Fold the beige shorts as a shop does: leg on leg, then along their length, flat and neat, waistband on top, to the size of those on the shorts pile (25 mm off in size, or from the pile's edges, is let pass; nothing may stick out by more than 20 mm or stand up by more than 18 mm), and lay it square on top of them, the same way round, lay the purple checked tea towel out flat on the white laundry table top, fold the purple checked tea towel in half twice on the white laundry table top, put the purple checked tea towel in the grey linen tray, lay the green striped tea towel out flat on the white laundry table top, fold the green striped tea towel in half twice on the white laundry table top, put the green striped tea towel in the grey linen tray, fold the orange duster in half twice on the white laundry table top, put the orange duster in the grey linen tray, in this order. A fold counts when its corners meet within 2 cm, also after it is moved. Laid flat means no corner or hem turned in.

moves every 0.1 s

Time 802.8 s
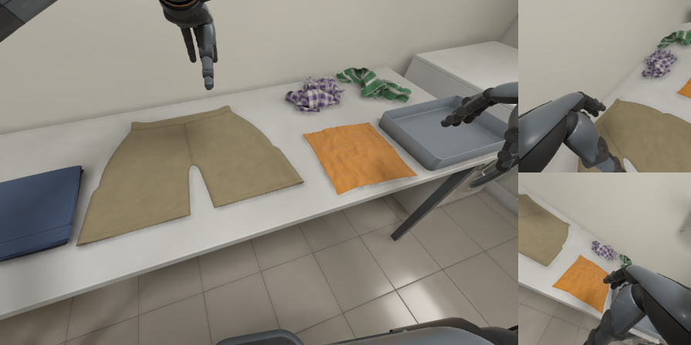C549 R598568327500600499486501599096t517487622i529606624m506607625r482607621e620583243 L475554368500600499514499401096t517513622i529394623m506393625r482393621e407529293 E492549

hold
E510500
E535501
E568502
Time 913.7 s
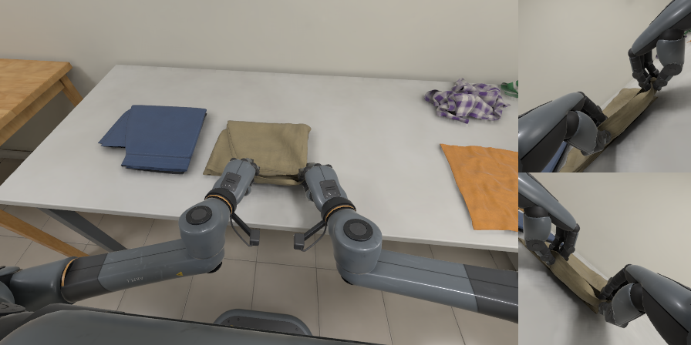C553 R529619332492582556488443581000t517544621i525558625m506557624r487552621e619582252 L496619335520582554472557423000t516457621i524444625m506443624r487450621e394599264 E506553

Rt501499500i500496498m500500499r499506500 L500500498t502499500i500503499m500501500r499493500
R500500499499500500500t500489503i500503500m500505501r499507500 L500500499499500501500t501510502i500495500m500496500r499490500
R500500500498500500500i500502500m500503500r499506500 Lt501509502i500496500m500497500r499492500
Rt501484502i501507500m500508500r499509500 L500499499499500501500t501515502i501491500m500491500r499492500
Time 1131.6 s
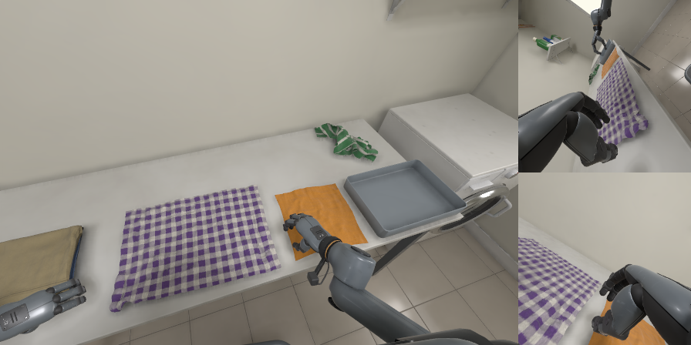C549 R526662329471592526467465588038t517520623i526574624m506574624r485574621e602606227 L378663285496591541417520448038t517480624i526426625m506426625r485426621e382566193 E493549

R506482514497501492500e522485532 L487482508494487496500
R506482514496501491500e518486532 L488482508495487496500e497486500
R506482514496501491500e515486531 L488482508495486496500e499488499
R506483513496501492500 L488483508494486496500e499489499
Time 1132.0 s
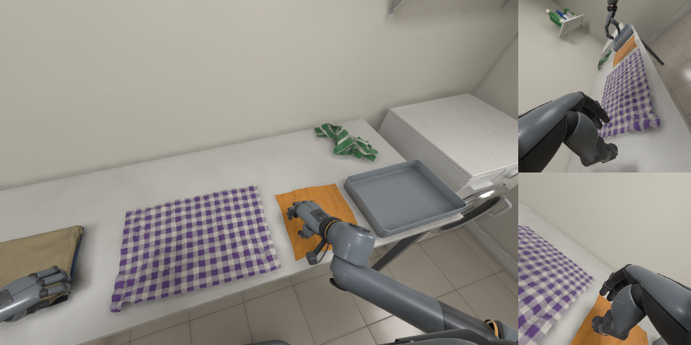C549 R529654335484596521465475590038t517520623i526574624m506574624r485574621e610600241 L373655288495595531431519430038t517480624i526426625m506426625r485426621e381560192 E493549

R505484511496501493500 L490484508495488496500e499492500
R504486510497501493500 L492486506496490496500e499494501
R504489508498500495500 L493490504497493497500e500496499
R502493505499500497500 L494493503498495499500e500498500
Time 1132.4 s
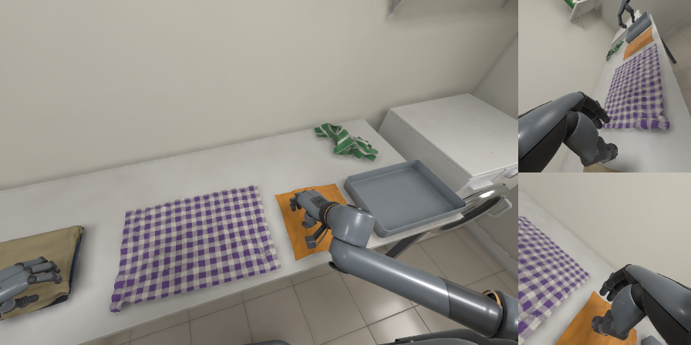C549 R532649339492598516464482591038t517520623i526574624m506574624r485574621e613596250 L369649290496597525442518420038t517480624i526426625m506426625r485426621e381557192 E493549

R501497502499500498500 L498496502499497500500
hold
L500500500
hold
Li500499500
Lt515494500i501491500m500495501r500499500
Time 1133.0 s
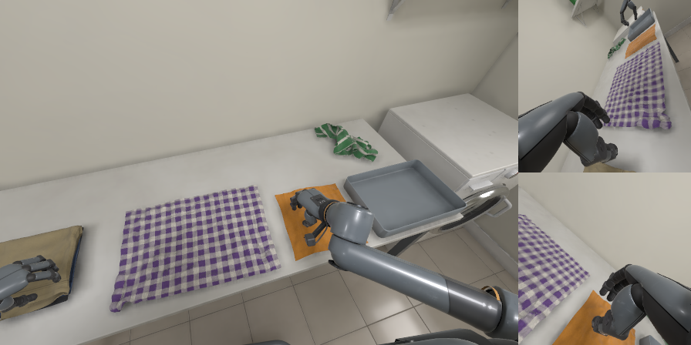C549 R532649339493599516463483591038t517520623i526574624m506574624r485574621e613595252 L369649290495597524443517419038t517480624i526426625m506426625r485426621e381557192 E493549

Lt540475493i503466496m500478503r499488501
Lt552454478i505449485m500452498r497471500
Lt539438462i506444473m500438485r494443485
Lt503436456i504465478m500450480r494444477
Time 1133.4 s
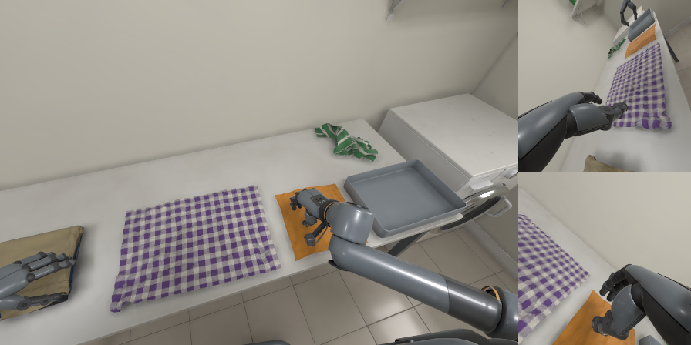C549 R532649339493599516463483591038t517520623i526574624m506574624r485574621e613595252 L369649290495597524443517419043t575430598i532370608m506371620r481384617e381557192 E493549

Lt488457469i502484488r497466482
Li501493493m500489491r499488490
Lt492494496m500492492r499493494
L501500499500499500500t496498498m500493493r499494494
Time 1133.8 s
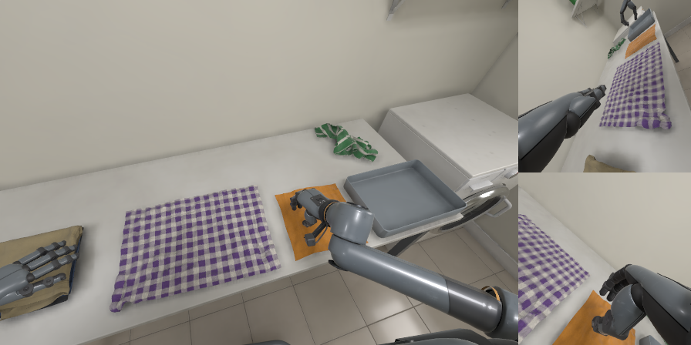C549 R532649339493599516463483591038t517520623i526574624m506574624r485574621e613595252 L369649290495597524444517419027t559398575i533358597m506351605r478358599e381557192 E493549

L505501495501497499500e505504492
L509503490502494498500t499499500r500498498e511507482
L515506483503490497500r500498497e516507476
L519509480504487496500e517503476
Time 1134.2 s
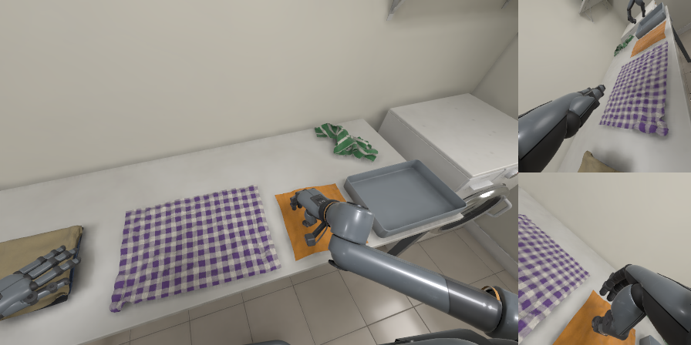C549 R532649339493599516463483591038t517520623i526574624m506574624r485574621e613595252 L374651285496596527454522414028t558397574i533358597m506348602r478357599e385558186 E493549

L520513480504486496500
L520516481504485496500t501500500
R500500501 L519518483505485496500
L518520484505486496500
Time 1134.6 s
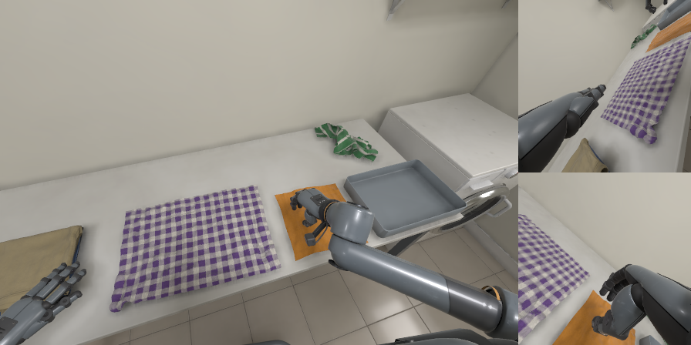C549 R532649339493599516463483591038t517520623i526574624m506574624r485574621e613595252 L382658277495594533476531408028t560398574i533358597m506348602r478358600e393561176 E493549

L518523485504486495500t497499500r500497497
L517524487504486495500
L516525488505486496500
L515526489505486496500t501500500r500498497
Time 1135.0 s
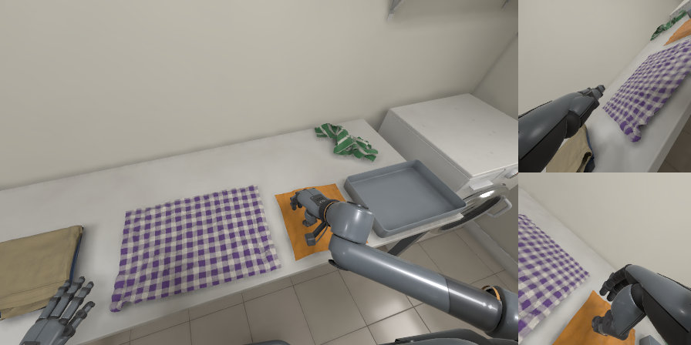C549 R532649339493599516463483591038t517520623i526574624m506574624r485574621e613595252 L389669272494592538499538407027t557396574i533358597m506348602r478355597e406572168 E493549

L514527491504486496500t501500500r500499498
L514529492503486496500r500500499
L513531494503490497500t501500500r500501501e543533502
L512532495502494498500e540532507
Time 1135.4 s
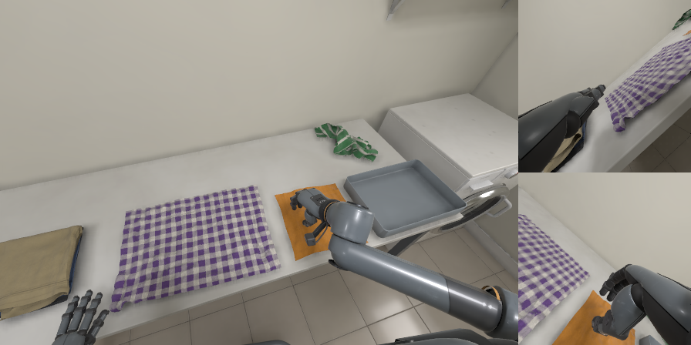C549 R532649339493599516463483591038t517520623i526574624m506574624r485574621e613595252 L395682269492591541517542411028t560397574i533358597m506348602r478355596e426588166 E493549

L510532497
L508532498t497499500
L506525498
L504517499
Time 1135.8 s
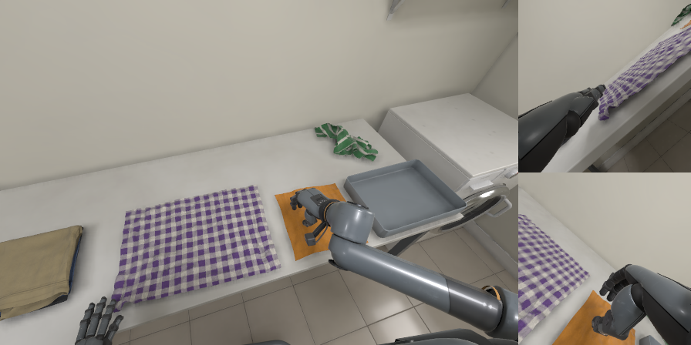C549 R532649339493599516463483591038t517520623i526574624m506574624r485574621e613595252 L398694268492591542519542411028t558397574i533358597m506348602r478356597e438599172 E493549

L502509499t501500500
Lt501500500
hold
Lt500501500
Lt501500500
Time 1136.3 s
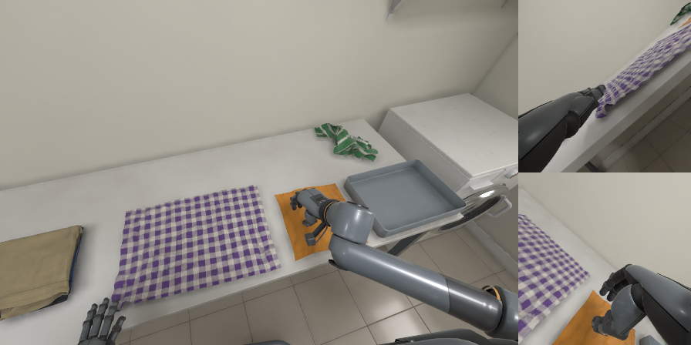C549 R532649339493599516463483591038t517520623i526574624m506574624r485574621e613595252 L399695268492591541519542411028t559397574i533358597m506348602r478356597e440600173 E493549

Lt499500500
L499500500
hold
hold
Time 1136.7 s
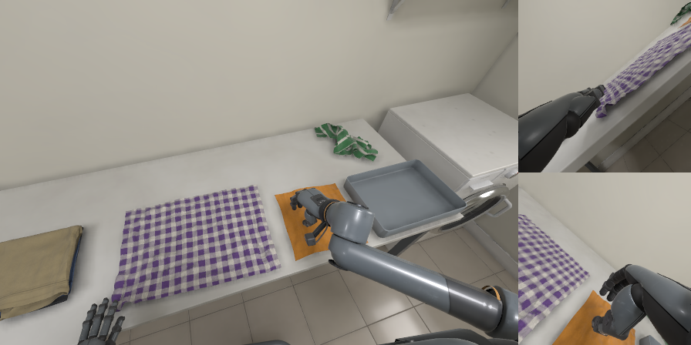C549 R532649339493599516463483591038t517520623i526574624m506574624r485574621e613595252 L398695268492591541519542411028t558397574i533358597m506348602r478356597e440600173 E493549

hold
L500504500
L500508501
L500510501
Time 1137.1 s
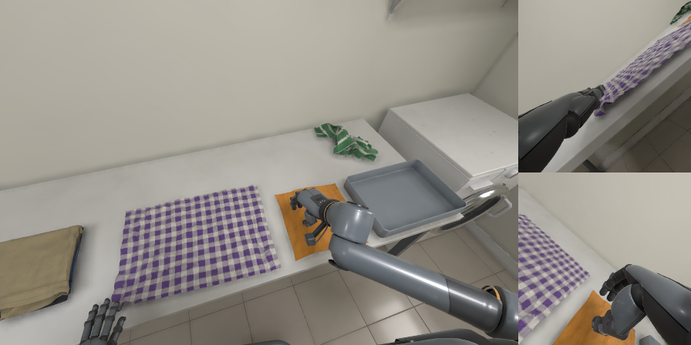C549 R532649339493599516463483591038t517520623i526574624m506574624r485574621e613595252 L398698268492591541518542411028t558397574i533358597m506348602r478356597e440602174 E493549

L500510500
L500510499
L500509500
hold
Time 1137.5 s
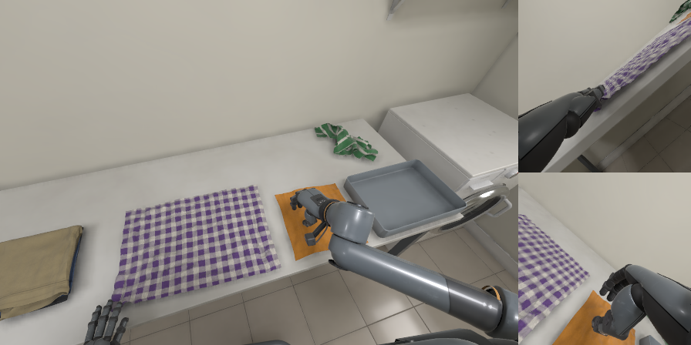C549 R532649339493599516463483591038t517520623i526574624m506574624r485574621e613595252 L399702268492591542518542411028t558397574i533358597m506348602r478356597e442605177 E493549

hold
hold
L500501500
L500503500
L500505500
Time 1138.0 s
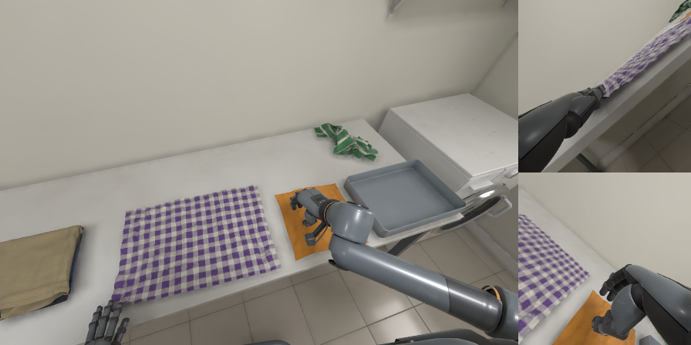C549 R532649339493599516463483591038t517520623i526574624m506574624r485574621e613595252 L399703268492591541518542411028t558397574i533358597m506348602r478356597e442605178 E493549

L500505500
L500504500
L500504500
L500504500
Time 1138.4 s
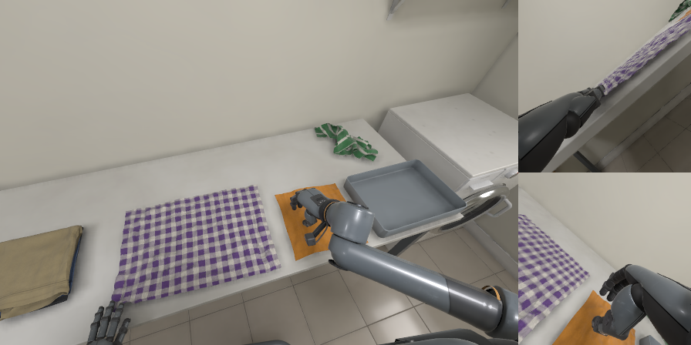C549 R532649339493599516463483591038t517520623i526574624m506574624r485574621e613595252 L399705268492591541518542411028t558397574i533358597m506348602r478356597e443607179 E493549

L500504500
L500505500e498502503
L500505500e498502503
L500504500e500502503
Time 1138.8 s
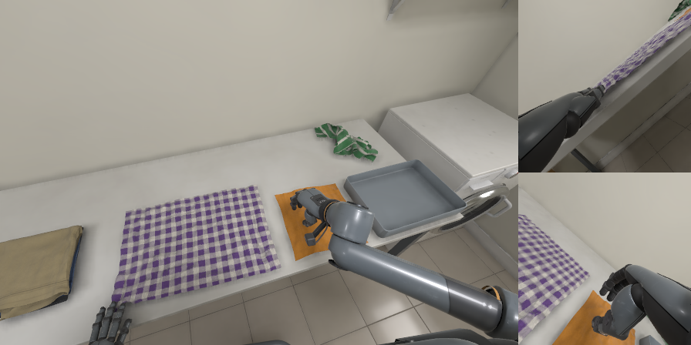C549 R532649339493599516463483591038t517520623i526574624m506574624r485574621e613595252 L398707268492591541518542411028t558397574i533358597m506348602r478356597e443608181 E493549

L500504500e501502503
L500504500e501503503
L500504500e501503504
L500505500e501502504
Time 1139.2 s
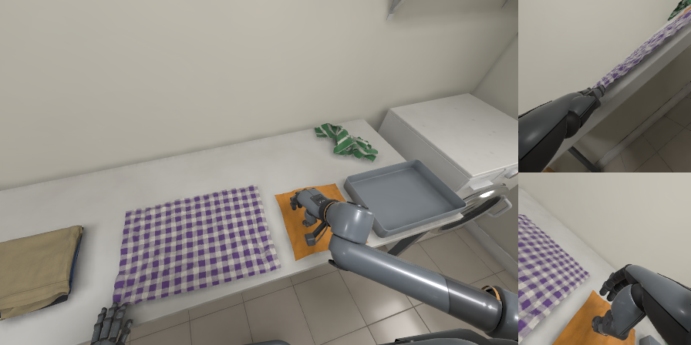C549 R532649339493598516463483591038t517520623i526574624m506574624r485574621e613595252 L399709268492591541518542411028t558397574i533358597m506348602r478356597e443609182 E493549

L500505500e500503504
L500503500e500502502
Le500501501
hold
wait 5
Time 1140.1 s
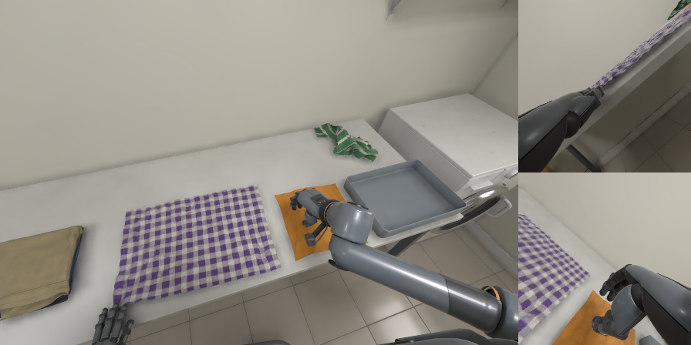C549 R532649339493599516463483591038t517520623i526574624m506574624r485574621e613595252 L399710268492591541518542411028t558397574i533358597m506348602r478356597e444610183 E493549

L500492500e494494492
L500485500e489488485
L499482499e490486484
L499481499e494487486
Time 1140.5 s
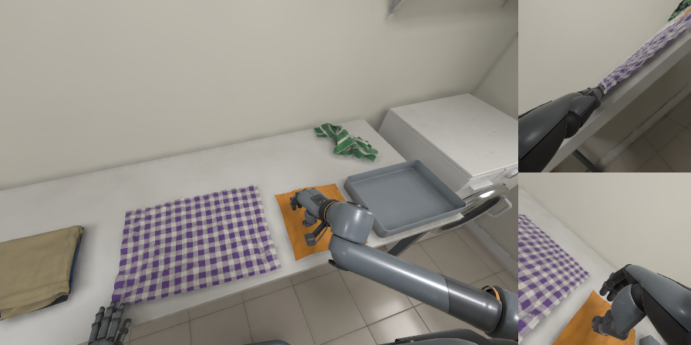C549 R532649339493599516463483591038t517520623i526574624m506574624r485574621e613595252 L398705268492591541519542411028t558397574i533358597m506348602r478356597e440606178 E493549

L500482500e496488488
L500483501500500501500
L500490500
L500497500
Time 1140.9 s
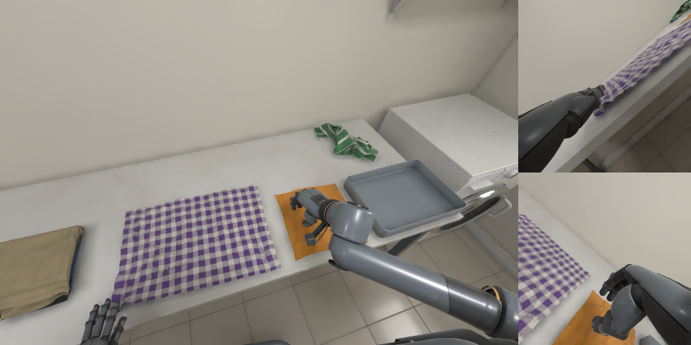C549 R532649339493599516463483591038t517520623i526574624m506574624r485574621e613595252 L398698268491591541518542411028t558397574i533358597m506348602r478356597e438601174 E493549

hold
hold
L500505500
L500509499
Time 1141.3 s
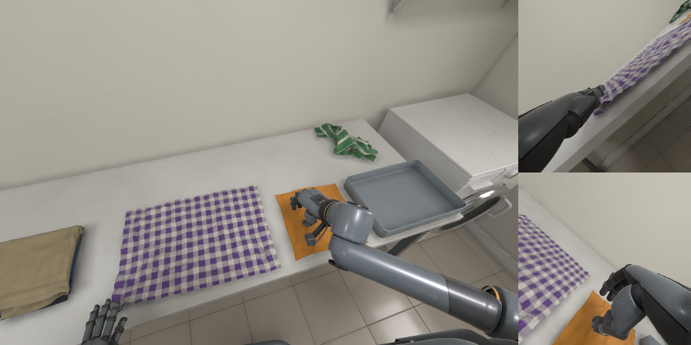C549 R532649339493599516463483591038t517520623i526574624m506574624r485574621e613595252 L398699268491591541518542411028t558397574i533358597m506348602r478356597e439602175 E493549

L500511499501500500500
L500511499
L500511500
L500510499
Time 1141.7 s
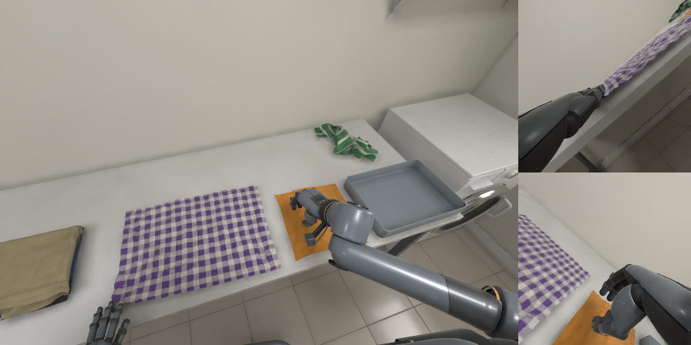C549 R532649339493599516463483591038t517520623i526574624m506574624r485574621e613595252 L398704268491590542518543412028t558397574i533358597m506348602r478356597e442606178 E493549

L500506500
hold
L500500500
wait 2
L500502500
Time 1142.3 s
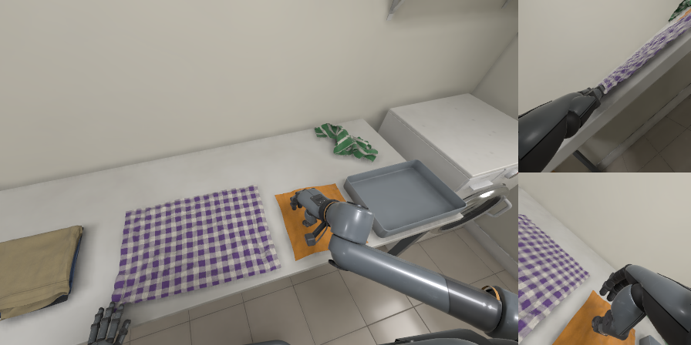C549 R532649339493599516463483591038t517520623i526574624m506574624r485574621e613595252 L398705268491590542518543412028t558397574i533358597m506348602r478356597e442607180 E493549

L500504500
L500504500
L500504500
L500504500
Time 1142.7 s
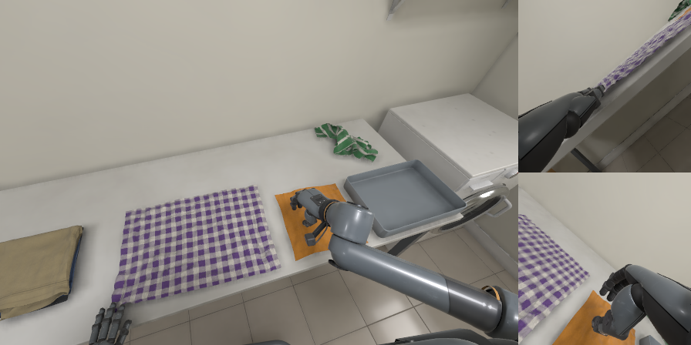C549 R532649339493599516463483591038t517520623i526574624m506574624r485574621e613595252 L398707268491590542518543412028t558397574i533358597m506348602r478356597e443608181 E493549

L500504500
L500505500
L500505500
L500504500
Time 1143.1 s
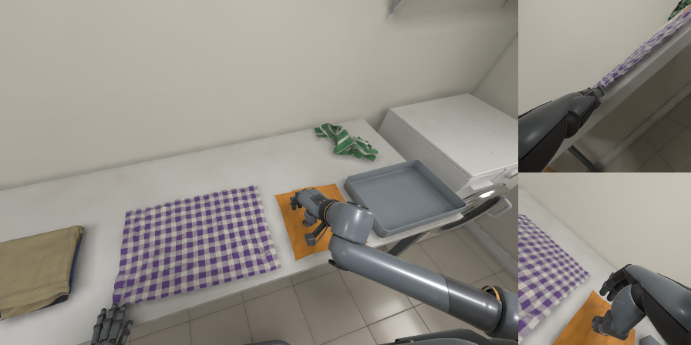C549 R532649339493599516463483591038t517520623i526574624m506574624r485574621e613595252 L398709268491590542518543412028t558397574i533358597m506348602r478356597e443609182 E493549

L500504500
L500505500
L500505500
L500504500
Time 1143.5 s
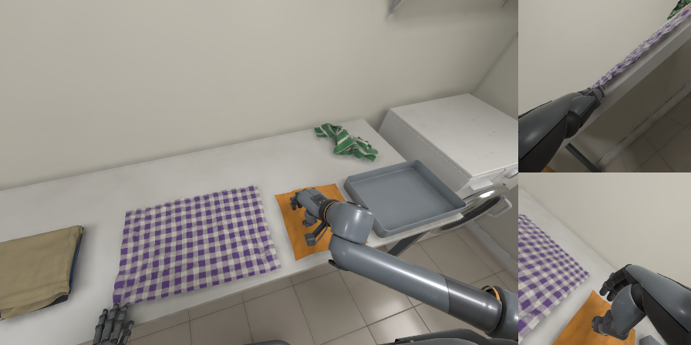C549 R532649339493599516463483591038t517520623i526574624m506574624r485574621e613595252 L398711268491590542518543411028t558397574i533358597m506348602r478356597e443611184 E493549

L500504500500500499500
L500504500
L500504499
L500504499
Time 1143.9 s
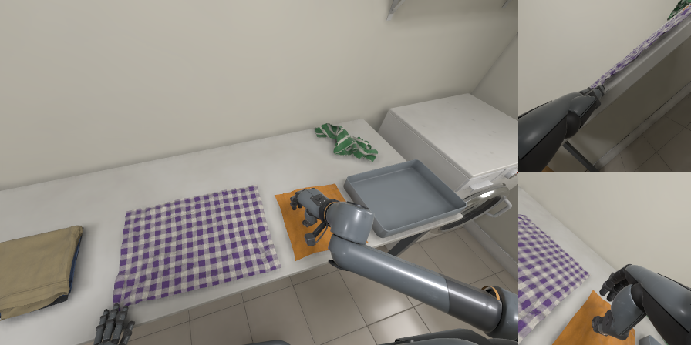C549 R532649339493599516463483591038t517520623i526574624m506574624r485574621e613595252 L398712268492590542518543412029t558397574i533357596m506346600r478356597e443612186 E493549

hold
Lm500502503
L500501500499500500500
Lm500503504
hold
Li500502502m500504504
Lm500504505
L500501500i500502502m500504505
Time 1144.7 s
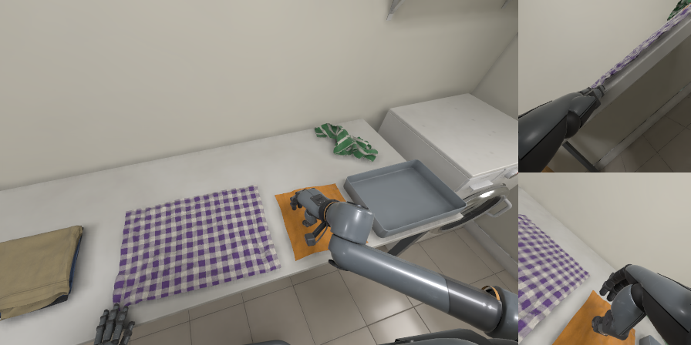C549 R532649339493599516463483591038t517520623i526574624m506574624r485574621e613595252 L398713268491590543518544412029t558397574i533357596m506346600r478356597e443612186 E493549

L500496500m500504505e493495493
L500491500i500501502m500505505e490491488
L499488500498500500500i500499500e490489486
L500487500m500499498e490489487
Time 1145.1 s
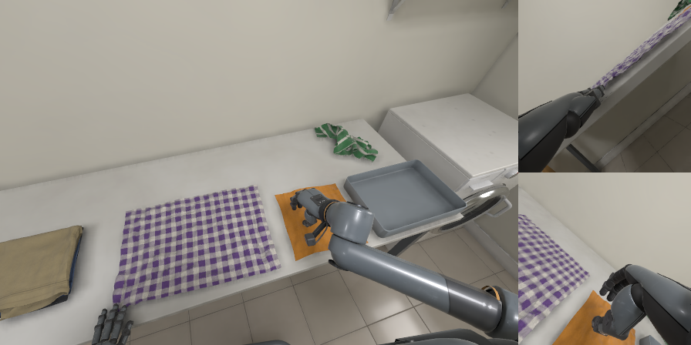C549 R532649339493599516463483591038t517520623i526574624m506574624r485574621e613595252 L398709268491591542518542411026t558397574i533358597m506351605r478356597e441609182 E493549

L501487499i500500499m500497496
L500488500i500499498
L500492501m500498498
Li500498497
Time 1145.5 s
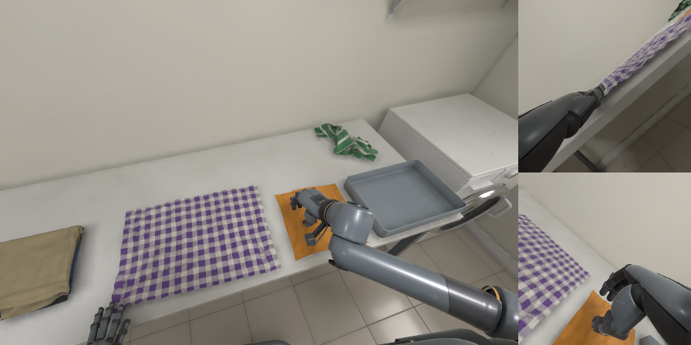C549 R532649339493599516463483591038t517520623i526574624m506574624r485574621e613595252 L398704268491591541518542411027t558397574i533359599m506348601r478356597e438605178 E493549

hold
hold
L499501504
L497501508i500498497
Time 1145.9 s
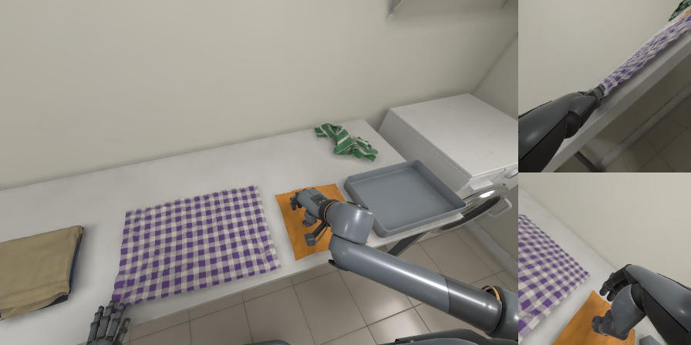C549 R532649339493599516463483591038t517520623i526574624m506574624r485574621e613595252 L398705269491591541518542411027t558397574i533359599m506347601r478356597e438605178 E493549

L495501513
L494501516
L494501516
L494501514
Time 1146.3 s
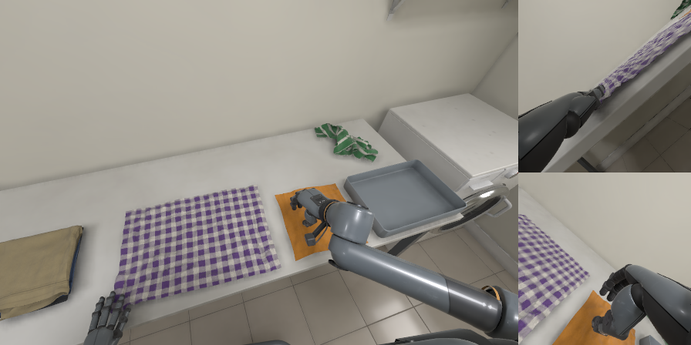C549 R532649339493599516463483591038t517520623i526574624m506574624r485574621e613595252 L396705275492591541518542411027t558397574i533360600m506347601r478356597e434607181 E493549

L496501510
L498501506
L499500504
hold
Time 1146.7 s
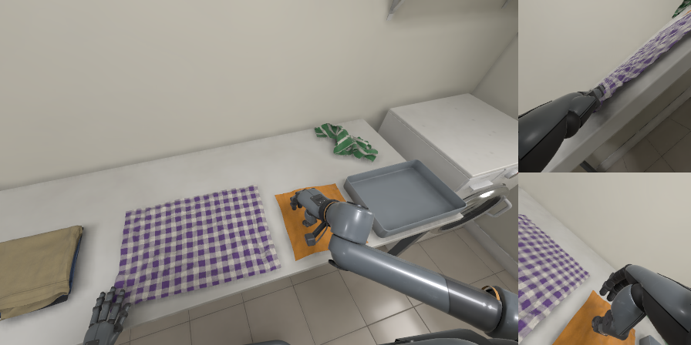C549 R532649339493599516463483591038t517520623i526574624m506574624r485574621e613595252 L395705278492591541518542411027t558397574i533360600m506347601r478356597e432609183 E493549

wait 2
L500501499
L500503500
L500504500
L500504500
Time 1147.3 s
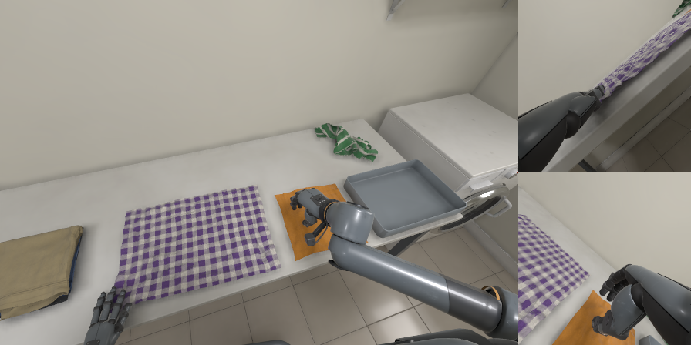C549 R532649339493599516463483591038t517520623i526574624m506574624r485574621e613595252 L395706278491591541518542411027t558397574i533360600m506347601r478356597e433609184 E493549

L500504500
L500504500
L500505500
L500505500
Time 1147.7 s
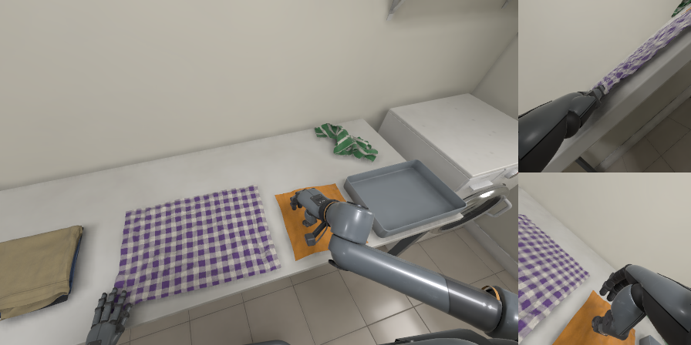C549 R532649339493599516463483591038t517520623i526574624m506574624r485574621e613595252 L395708278491591541518542411027t558397574i533360600m506347601r478356597e434611185 E493549

L500504500
L500504500
L500505500
L500505500
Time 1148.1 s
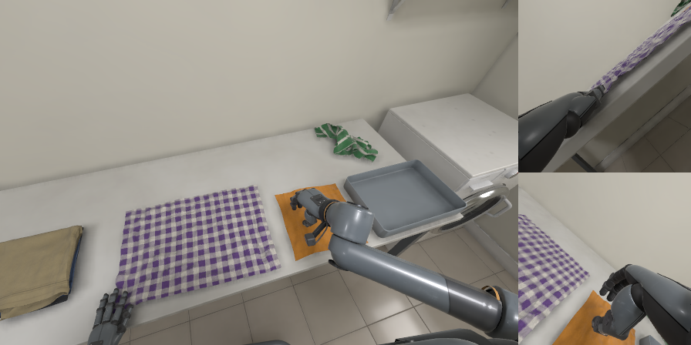C549 R532649339493599516463483591038t517520623i526574624m506574624r485574621e613595252 L395710278492591541518542411027t558397574i533360600m506347601r478356597e435612187 E493549

L500504500
L500504499
L500505499i500497496
L500506500i500497496e495501503
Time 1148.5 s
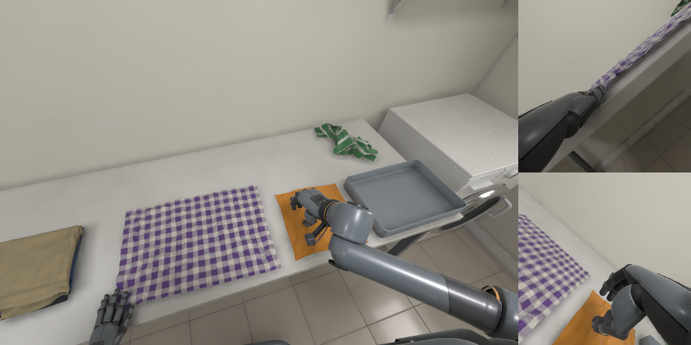C549 R532649339493598516463483591038t517520623i526574624m506574624r485574621e613595252 L395712278491590542518543411028t558397574i533357597m506347601r478356597e436613189 E493549

L500505500e495500502
Li500498496e497500501
Li500499497m500502502
Li500499497m500502503
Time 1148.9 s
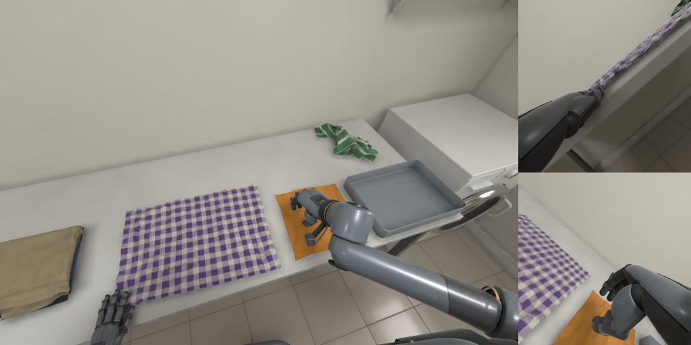C549 R532649339493598516463483591038t517520623i526574624m506574624r485574621e613595252 L395713278491590542518543412030t558397574i534356595m506346599r478355597e435613189 E493549

Li500499497
Li500499495m500503504
Li500498494
Lt501500500i500499497
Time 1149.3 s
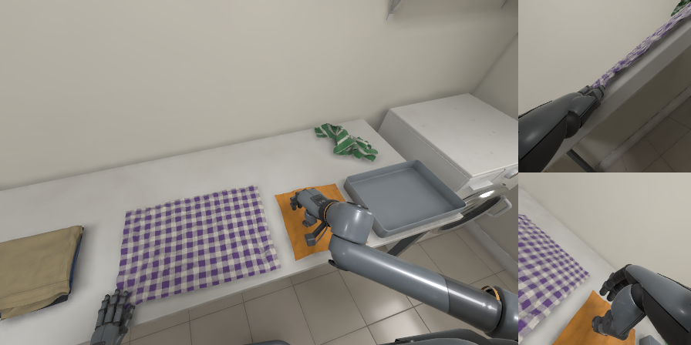C549 R532649339493598516463483591038t517520623i526574624m506574624r485574621e613595252 L395713278491590542518543412030t558397574i534355591m506345600r478355596e435613189 E493549

Li500502503m500504504r500501501
Lt499499500i500501503m500504505
L499499500t499500500i500501503
L499493500498500499500i500502503m500505505
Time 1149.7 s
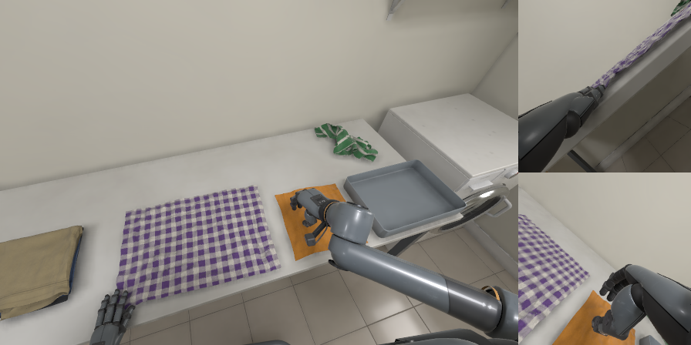C549 R532649339493599516463483591038t517520623i526574624m506574624r485574621e613595252 L395712278491590542518543411030t559397574i534355593m506347601r478356597e435613189 E493549

L499489500t499500500m500505505
L500487500
L500487501t497499500m500498498
L500487500t500499500m500497497
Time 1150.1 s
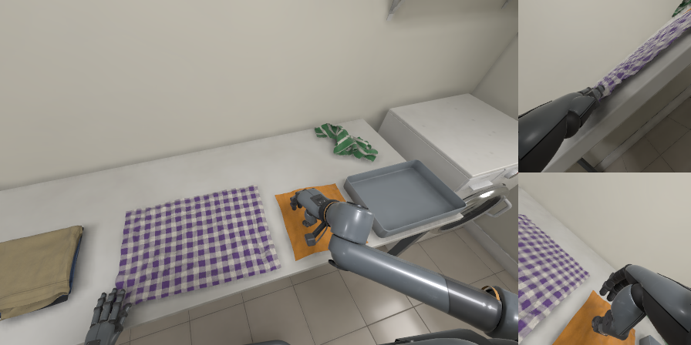C549 R532649339493599516463483591038t517520623i526574624m506574624r485574621e613595252 L394707278492591540519541411026t557396574i533357596m506350604r478356597e432609184 E493549

L500489500t499500500m500497497
Lt501500500m500498498
Lt501500500
Lt501500500i500501501
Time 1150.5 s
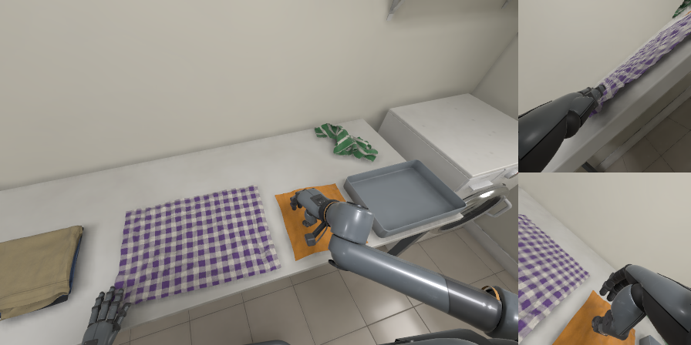C549 R532649339493599516463483591038t517520623i526574624m506574624r485574621e613595252 L395705278492591540519541411028t559397574i533357596m506347601r478356597e430607182 E493549

Lt501500500i500500501
L499495501
L497487502
L494477504t499500500
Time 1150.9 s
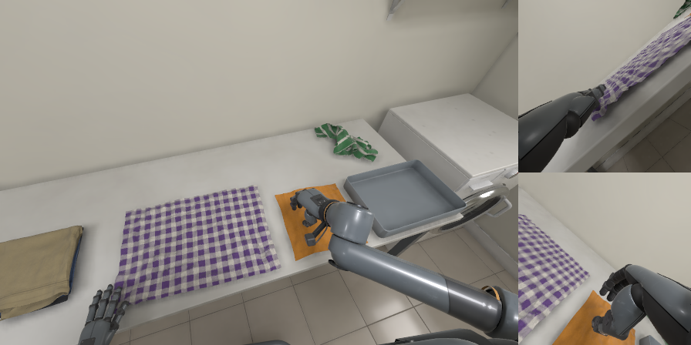C549 R532649339493599516463483591038t517520623i526574624m506574624r485574621e613595252 L393701279492591540519541411029t560397574i533357597m506347601r478356597e428606181 E493549

L491468506t498499500i500499499
L490464509i500499498
L488464511501501500500
L487465513500501500500
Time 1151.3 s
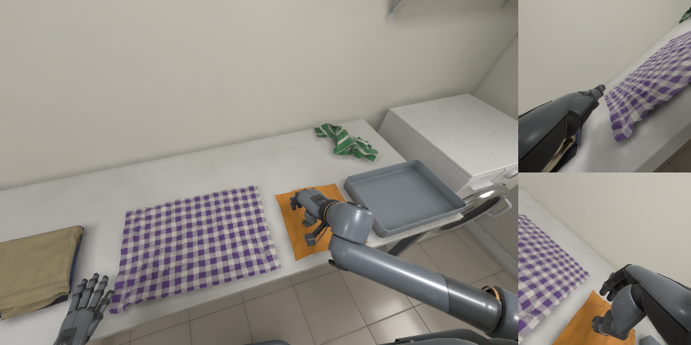C549 R532649339493598516463483591038t517520623i526574624m506574624r485574621e613595252 L389685283492591541518542411028t558397574i533358598m506347601r478356597e414594177 E493549

L486467515497501500500t501500500i500499498
L485469517495502500500
L483470519494502499500
L482471521493503499500t497499500i500498497
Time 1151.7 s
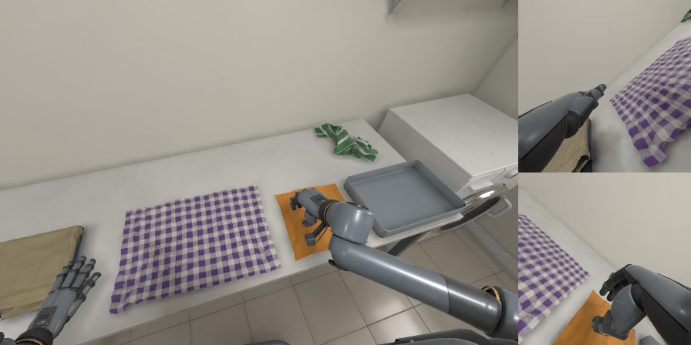C549 R532649339493598516463483591038t517520623i526574624m506574624r485574621e613595252 L382672290494594534517534407028t560397574i533359599m506347601r478356597e389574186 E493549

L481471523493503499500e457443551
L481473524493503499500e468446554
L479474526493503499500t501500500e479449555
L478476526494502499500t501501500e488455551
